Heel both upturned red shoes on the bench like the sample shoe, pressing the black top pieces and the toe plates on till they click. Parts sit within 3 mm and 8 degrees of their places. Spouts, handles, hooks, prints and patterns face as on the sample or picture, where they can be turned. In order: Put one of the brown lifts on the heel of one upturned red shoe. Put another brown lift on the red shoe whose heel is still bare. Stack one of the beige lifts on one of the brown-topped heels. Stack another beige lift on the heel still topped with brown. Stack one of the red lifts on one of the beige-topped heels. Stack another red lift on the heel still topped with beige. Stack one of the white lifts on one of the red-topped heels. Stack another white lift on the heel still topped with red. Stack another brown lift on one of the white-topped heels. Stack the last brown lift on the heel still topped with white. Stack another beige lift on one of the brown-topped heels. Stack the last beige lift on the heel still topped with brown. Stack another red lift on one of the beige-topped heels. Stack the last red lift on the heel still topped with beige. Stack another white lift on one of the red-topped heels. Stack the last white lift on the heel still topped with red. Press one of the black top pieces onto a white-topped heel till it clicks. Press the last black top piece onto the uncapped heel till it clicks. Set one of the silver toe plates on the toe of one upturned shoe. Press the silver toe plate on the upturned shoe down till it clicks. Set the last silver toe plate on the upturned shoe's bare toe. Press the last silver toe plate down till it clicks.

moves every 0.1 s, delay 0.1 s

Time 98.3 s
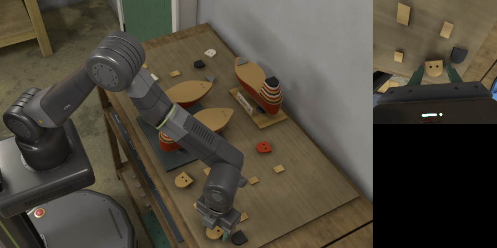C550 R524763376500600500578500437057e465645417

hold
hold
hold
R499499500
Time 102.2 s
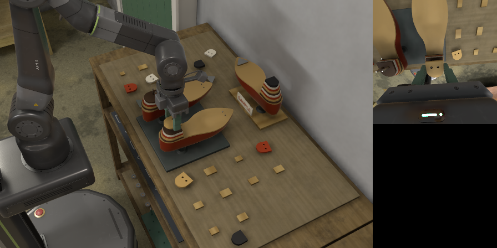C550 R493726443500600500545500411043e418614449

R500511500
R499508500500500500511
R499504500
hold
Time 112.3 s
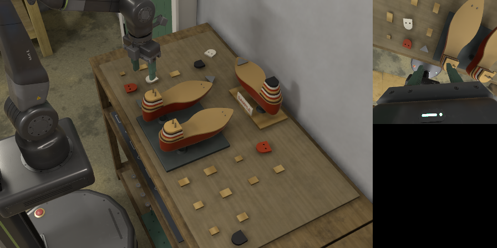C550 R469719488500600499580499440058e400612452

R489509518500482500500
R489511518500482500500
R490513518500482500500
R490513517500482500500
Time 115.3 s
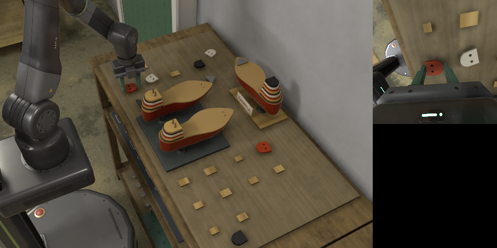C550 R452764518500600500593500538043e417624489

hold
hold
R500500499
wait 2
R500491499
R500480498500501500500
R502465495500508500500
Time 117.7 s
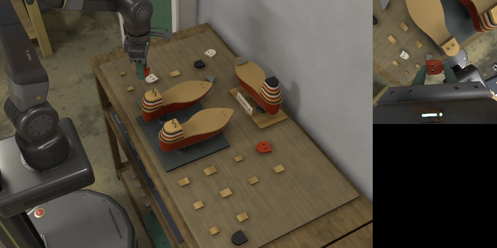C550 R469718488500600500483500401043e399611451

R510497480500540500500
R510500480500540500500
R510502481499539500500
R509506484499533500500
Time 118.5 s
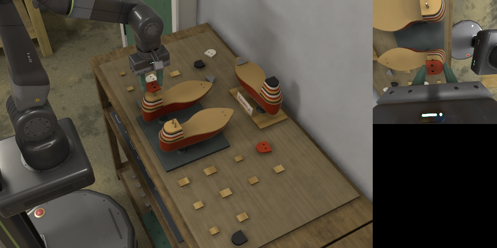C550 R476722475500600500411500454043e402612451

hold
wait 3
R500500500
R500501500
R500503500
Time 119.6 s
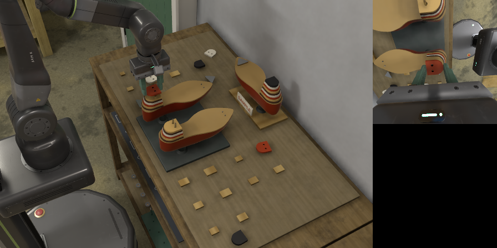C550 R476725475500600500411500455043e405612453

hold
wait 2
R499504500
R499507500
R500506500
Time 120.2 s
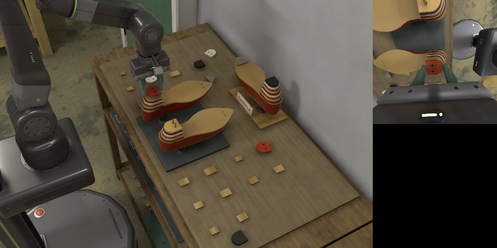C550 R476726475500600500411500455043e405612453

R500503500500500500511
R499501500
hold
hold
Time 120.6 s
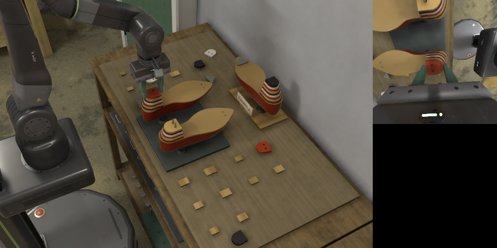C550 R476728475500600500411500455052e406612453

hold
hold
R500498500
R500490500
R501481499500499500500
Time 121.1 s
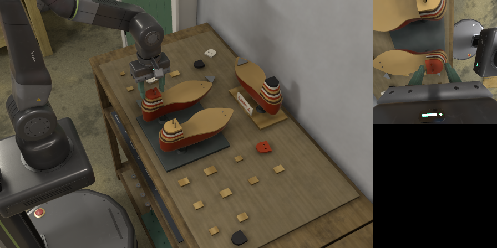C550 R476727475500600500411500455054e406612453

R505477498500497500500
R513479496500494500500
R524489493500490500500
R533500490500486500500
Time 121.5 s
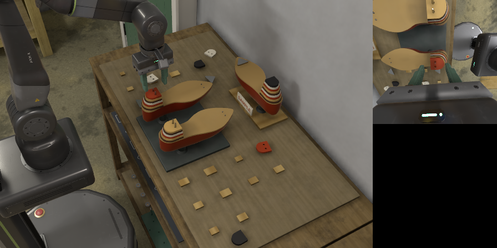C550 R480718474500600500414500449054e403612451

R538506489500483500500
R539508489500483500500
R538508489499483500500
R538508488499483499500
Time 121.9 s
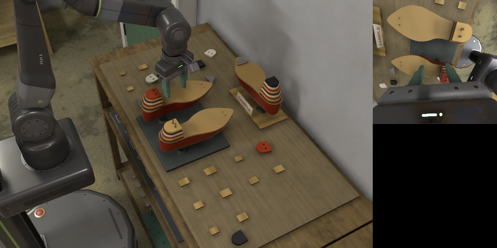C550 R496721469499600500429500430054e416614455

R539508488500482499500
R539508488500482499500
R538508489500483500500
R538508489500483500500
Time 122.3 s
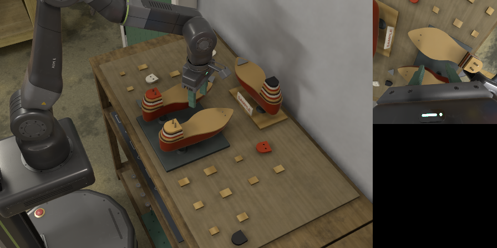C550 R514725464500600500450500413054e432620457

R538508489500483499500
R538509489500483499500
R537509488500483499500
R537510488500483500500
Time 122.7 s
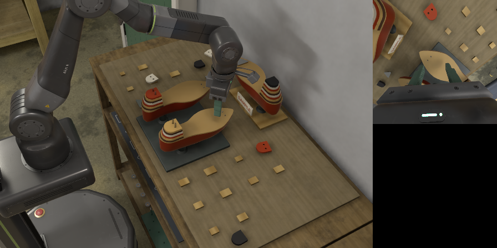C550 R531729460500600500474500403054e446627458

R538510489500483499500
R538513489500483499500
R537515489500483499500
R537519489500483500500
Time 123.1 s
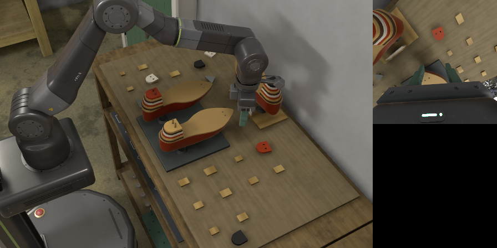C550 R547734455500600500499500400054e461637457

R536524489500484500500
R533530490500485499500
R525535493500488499500
R516537495500492499500
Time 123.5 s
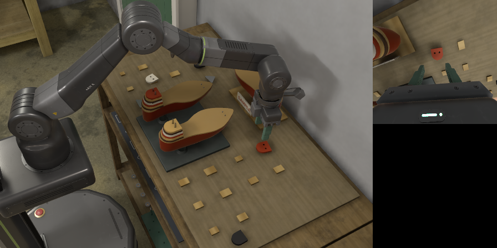C550 R563746450500600500523501403054e475651456

R508529498500496499500
R502518500
R499507501
R498502501
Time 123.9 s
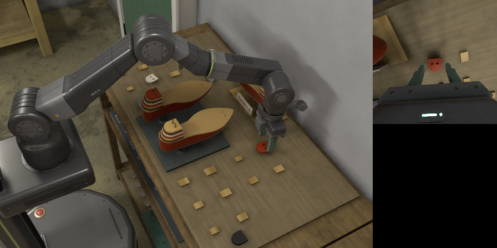C550 R566757449500600501528501404054e481660455

hold
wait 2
R498501500
R498509500
R498516500
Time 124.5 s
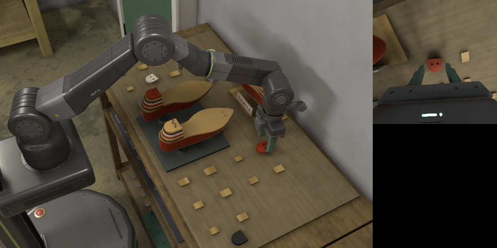C550 R566758450500600500528500404054e482660456

R498514501
R499507501499500500475
R499502500
hold
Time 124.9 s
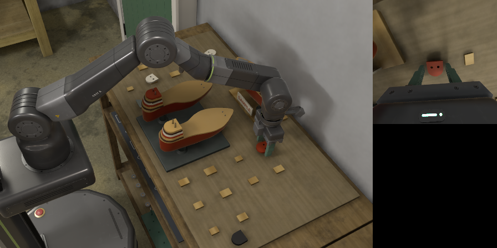C550 R566763450500600500528500404054e483663456

hold
hold
hold
R499490501
R497478501
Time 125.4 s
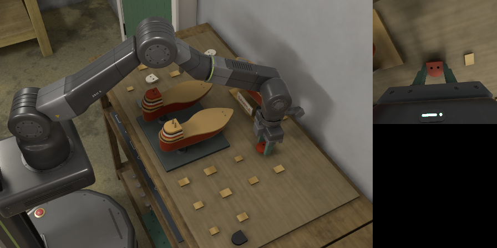C550 R566764449500600500528500404040e483663456

R490461500
R480450499500499500500
R468448498500497500500
R458454497500496500500
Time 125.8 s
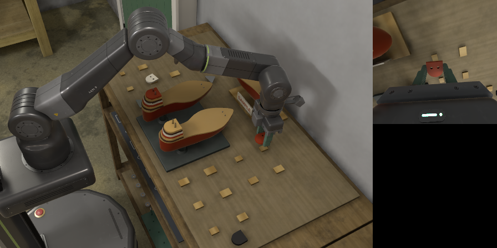C550 R562749449500600500528500404040e477653455

R451460496500496500500
R446465496500496501500
R443469496500496501500
R441473495500496501500
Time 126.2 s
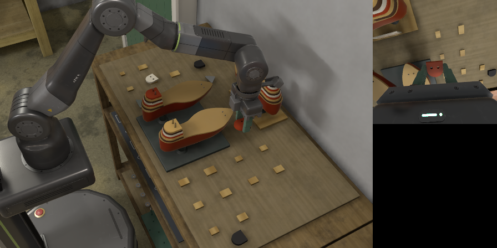C550 R542732447501600500534500406040e458634453

R440475495500496501500
R439478495500495501500
R439482495500495500500
R440488495500496500500
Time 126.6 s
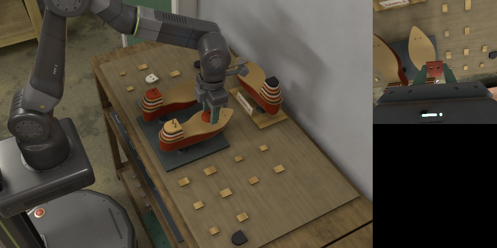C550 R517721445500600500540500408040e434620451

R449497496500497501500
R462505497500497501500
R479512499
R492514500
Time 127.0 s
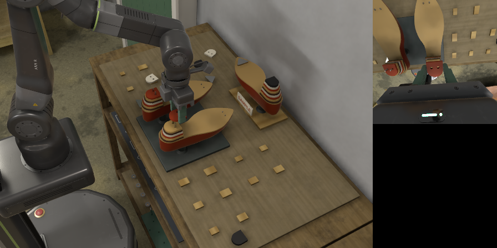C550 R496719443501600500545500411040e416614448

R498510500
hold
hold
hold
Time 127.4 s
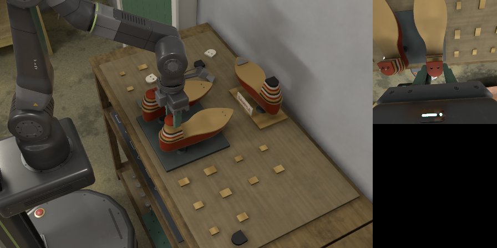C550 R494723443500600500545500411040e416614448

R500500501
R500501501
R500503500
R499505500
R499506500
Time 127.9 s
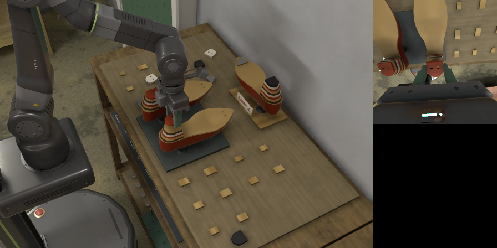C550 R494724443500600500545500411040e417614448

R499505500
hold
hold
hold
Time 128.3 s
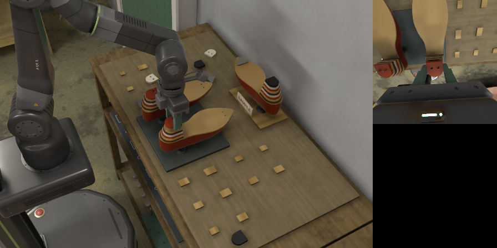C550 R494726443500600500545500411040e418614449

R500501501
R500505500
R499507500
R499505500
R499503500500499500511
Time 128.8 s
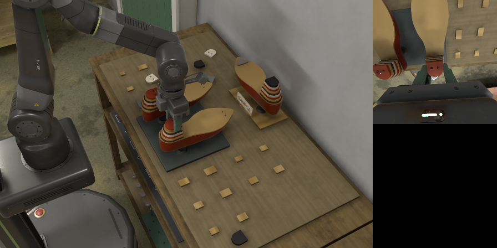C550 R494728443500600500545500411040e419615449

hold
R499500500500500500500
hold
hold
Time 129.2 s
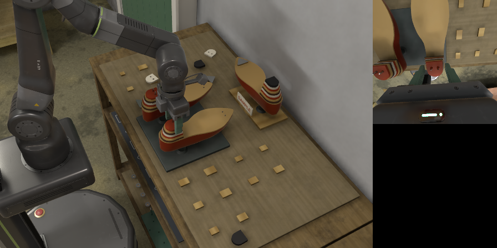C550 R494729443500600500546500411051e420615449

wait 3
R499496501
R499487501
R500479503500501500500
R502475508500502500500
R504479518500505500504
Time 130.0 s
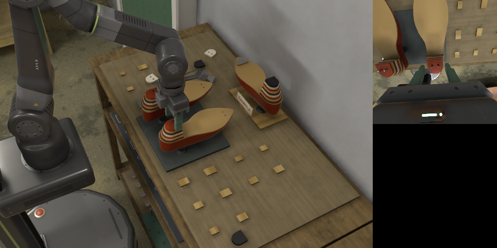C550 R494724444500600500545500411051e417614449

R508490532500508500500
R511502543500511500500
R513508548500513500500
R513511549500513500500
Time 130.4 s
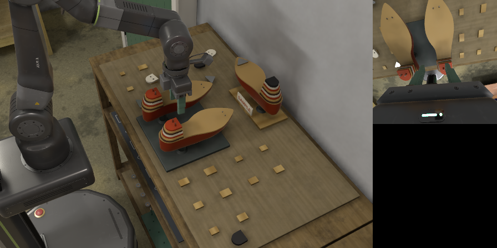C550 R497719456500600500535500406052e417614452

R513511549500513500500
R512511549501513500500
R512511549501513499500
R513511549501513499500
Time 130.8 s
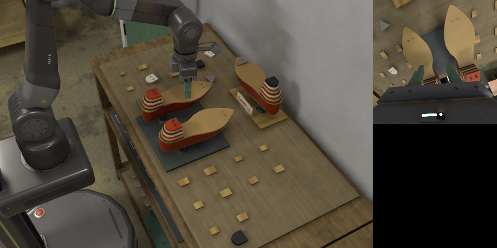C550 R503724478499600499516500401055e426618460

R513511549500514500500
R512511548500514500500
R512510549501513500500
R512510549501513499500
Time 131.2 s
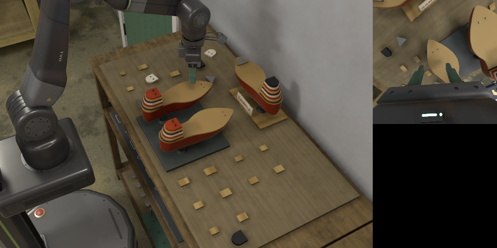C550 R509729499500600499495499400055e434623472

R513510548501513499500
R512510548501513500500
R512511548501513500500
R513512549500513500500
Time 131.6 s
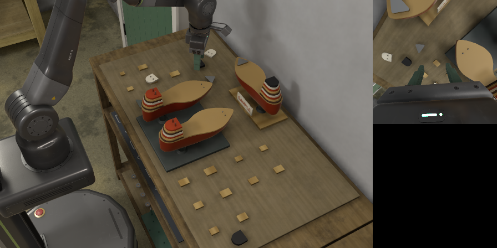C550 R514734520500600500476500403055e441631484

R513512548500513500500
R512512548501513499500
R512513547501513499500
R512515547501512500500
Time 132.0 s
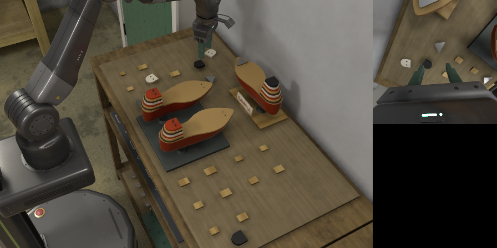C550 R520739542500600499457499410055e448643497

R513517547500512500500
R512520544500512500500
R510526537501510499500
R507528527501507499500
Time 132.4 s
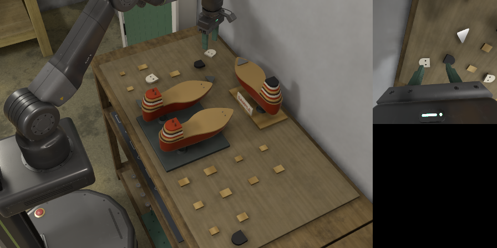C550 R525747562499600499441499419055e454660511

R503523514501504500500
R501515503
R500506499
hold
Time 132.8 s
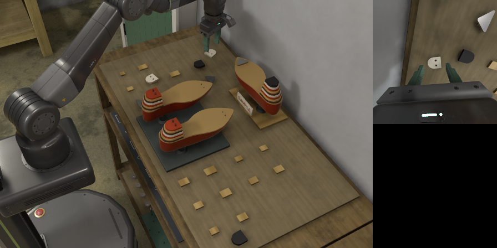C550 R527757570500600500436499424055e457671516

hold
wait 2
R499503499
R499514500
R500521501500499499500
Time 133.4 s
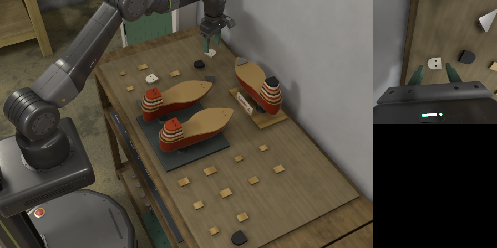C550 R527758570500600500436500423055e457671516

R500518501
R499509499500499500474
R499502499
hold
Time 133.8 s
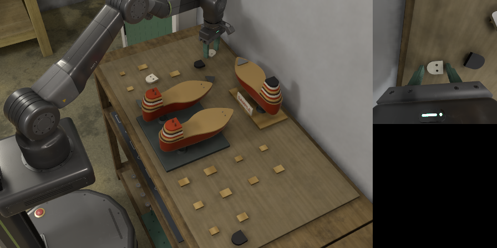C550 R527765571500600500437500423055e457675518

hold
hold
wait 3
R499489498
R498477496500498500500
